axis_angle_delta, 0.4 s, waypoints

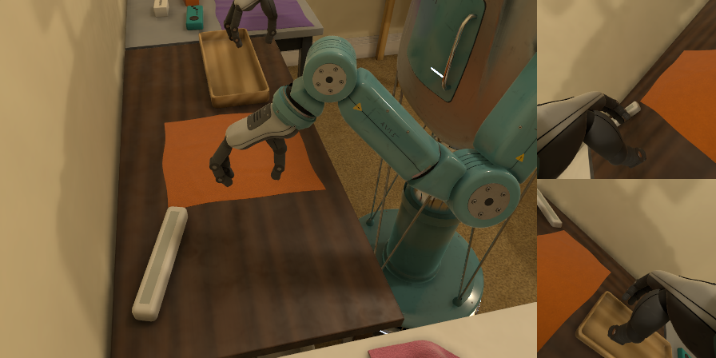R 452 -198 156, 0 0 -100, 100 0 0, 51, tips 15 14 124, 21 80 126, 4 81 125. L 514 191 126, -1 0 -100, -99 13 1, 60, tips 15 -11 124, 21 -85 125, 4 -87 125. Base. Camera 577 680 608, -13 -69 -71, -98 18 0

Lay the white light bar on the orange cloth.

right position: 0.4 -2.3 -0.8; rotation: 0.10 0.06 0.99 0.3; gripper: 3.4; thumb: 0.0 0.8 0.0; index: 0.0 -1.0 0.0; middle: 0.0 -1.0 0.0
left position: 8.8 3.5 -2.0; rotation: -0.02 -0.65 -0.76 0.7; gripper: 5.5; thumb: 0.0 0.0 0.0; index: 0.0 0.3 0.0; middle: 0.0 0.5 -0.1
base: 0.0 0.0 0.0
